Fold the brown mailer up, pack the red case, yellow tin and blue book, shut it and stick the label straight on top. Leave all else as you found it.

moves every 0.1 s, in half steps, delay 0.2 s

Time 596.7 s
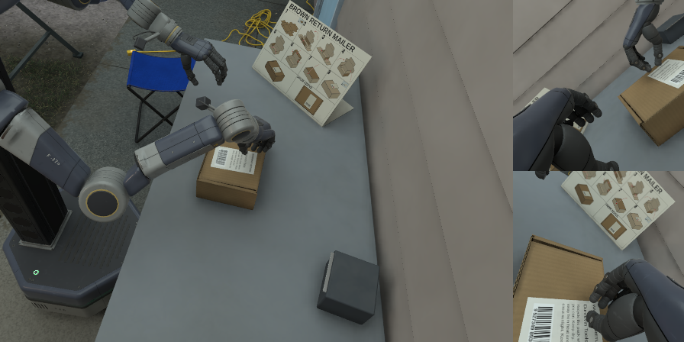C550 R524682412501600505555495583011t515534624i521560625m504560625r487561622l472563609e449667356 L492671461541590487414543529065t515493624i521413625m504413625r488413622l473410609e418656546

R500520502
R498512500
hold
Rt500500501
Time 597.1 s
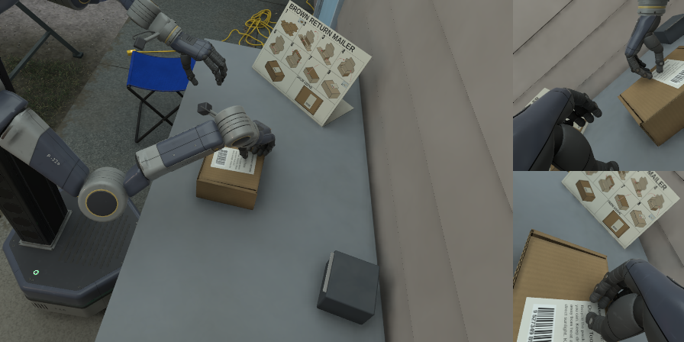C550 R525686413502600506555494583012t515533624i521560625m504560625r487561622l472563609e448669357 L492671461541590487414543529065t515493624i521413625m504413625r488413622l473410609e418656546

hold
Rm500501500
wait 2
R496504497
R495494495
R493492493
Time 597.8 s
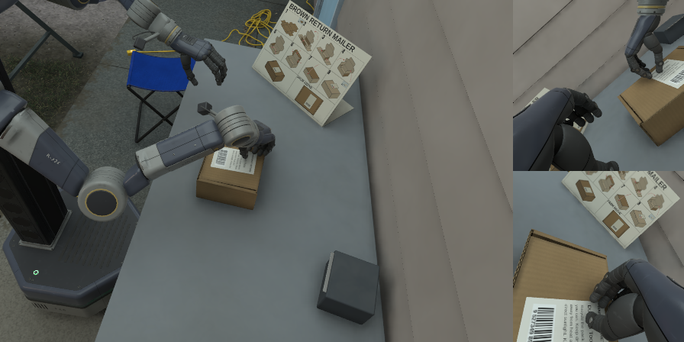C550 R524686413502600506555494583012t515534624i521560625m504561625r487561622l472563609e448668357 L492671461541590487414543529065t515493624i521413625m504413625r488413622l473410609e418656545

R492494490
R492504490
R495510493
R498510498
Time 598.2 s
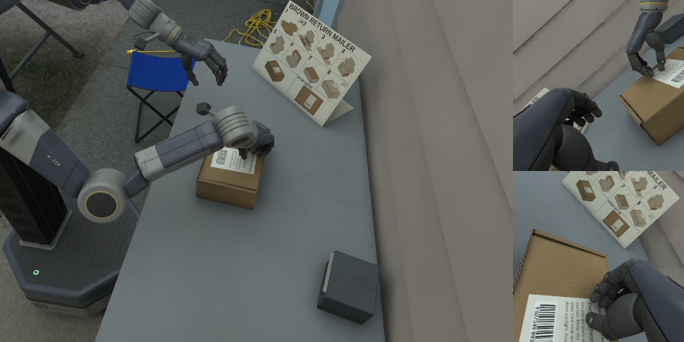C550 R524686412501600506555495583012t515533625i521560625m504561625r487561622l472563609e448669356 L492671461540591487414543529065t515493624i521413625m504413625r488413622l473410609e418656546

Rt500499500
R498510500
hold
hold
hold
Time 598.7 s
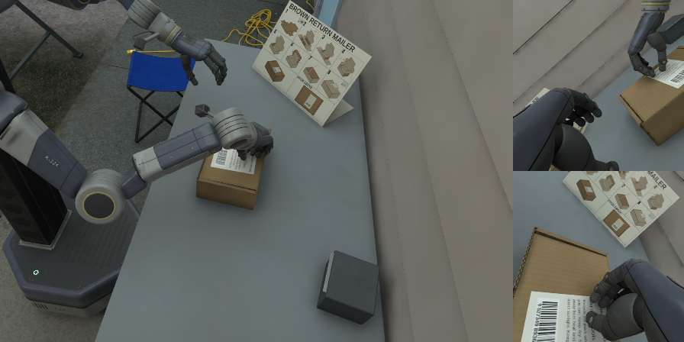C550 R523686411502600506555494583012t515534624i521560625m504561625r487561622l472563609e447669356 L492671461541590487414543529065t515493624i521413625m504413625r488413622l473410609e418656546

Rt500498500
R498496498t500488500i500509500m500508500r500508500l500509500
R498474498t500477500i500517501m500513500r500512500l499516500
R497452495t500476499i500518500m500513500r500517500l499516500
R490446488500500498500t500488500m500512500r500511500l500511500
R485454471500504498500t500498500r500507500
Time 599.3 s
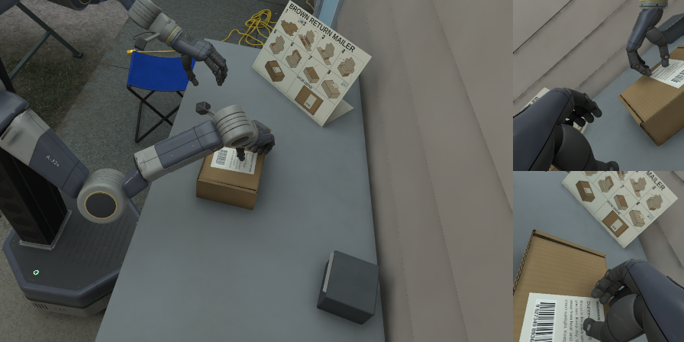C550 R523683411501600506555495583036t515520624i521572626m504570625r487570622l472574610e448669356 L492671461540591487414542529065t515493624i521413625m504413625r488413622l473410609e418656546

R478466453503506496500i500501500
R471474434505508497500t500503500
R462476418505510497500
R457472409505512495500t500501500e460520452
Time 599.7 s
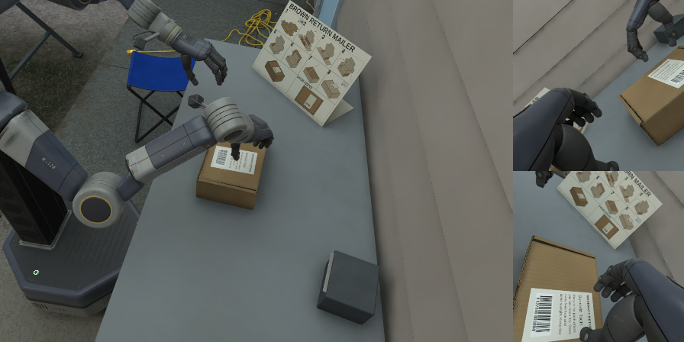C550 R521675405503600506557493582051t515513624i521579625m504579625r487579622l472582609e448667353 L492671461541590487414543529065t515493624i521413625m504413625r488413622l473410609e418656546

R456472407505512495500
R456472407505510495500
R458472407505510495500
R458474407505512495500
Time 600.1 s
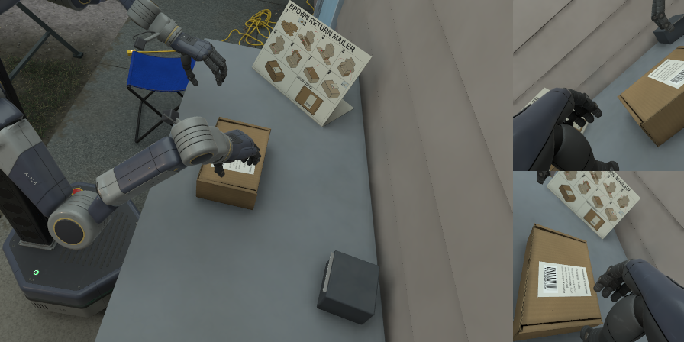C550 R511668384509599510564487575050t515514624i521579625m504579625r487580622l472582609e439672343 L492671461540590487414543529065t515493624i521413625m504413625r488413622l473410609e418656546

R458474407505512497500
R462476418505510497500
R469480434505508497500
R479486458502506498500
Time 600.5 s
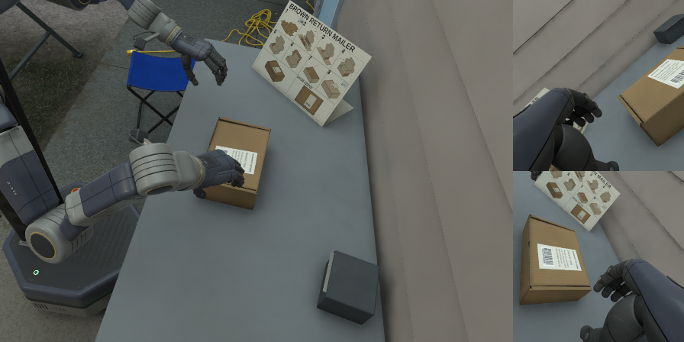C550 R503663364514598513570481569050t515514624i521579625m504579625r487580622l472582609e431675337 L492671461541590487414543529065t515493624i521413625m504413625r488413622l473410609e418656546

R491494482
hold
hold
hold
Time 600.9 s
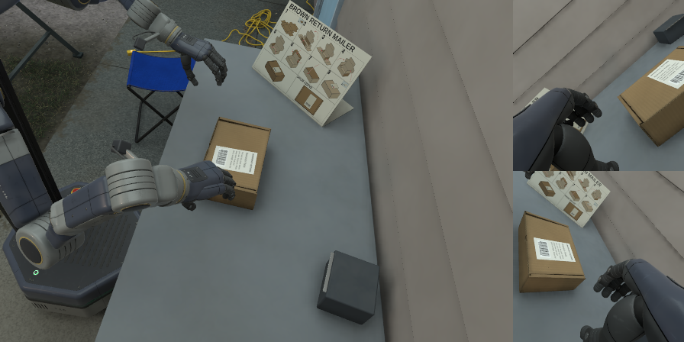C550 R499661356515598514572479566050t515514624i521579625m504579625r487580622l472582609e427675334 L492671461541590487414543529065t515493624i521413625m504413625r488413622l473410609e418656546

hold
hold
hold
hold
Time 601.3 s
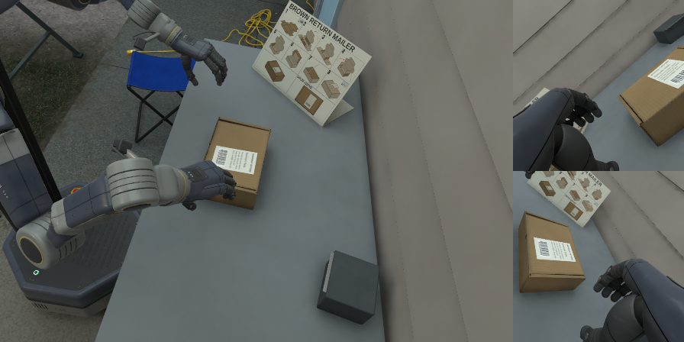C550 R499661356515598514572479566050t515514624i521579625m504579625r487580622l472582609e427675334 L492671461540590487414543529065t515493624i521413625m504413625r488413622l473410609e418656546

hold
hold
hold
hold
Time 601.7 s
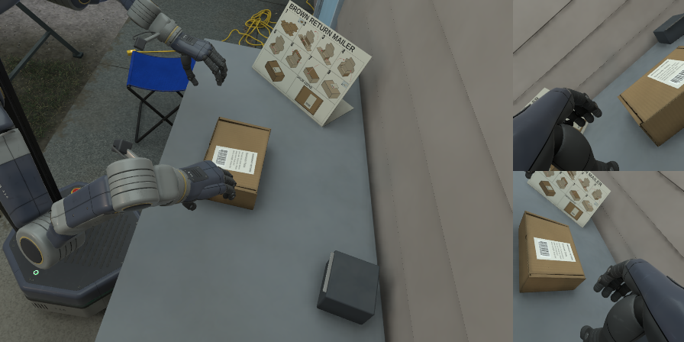C550 R499661356515598514572479566050t515514624i521579625m504579625r487580622l472582609e427675334 L492671461540590487414543529065t515493624i521413625m504413625r488413622l473410609e418656546

done
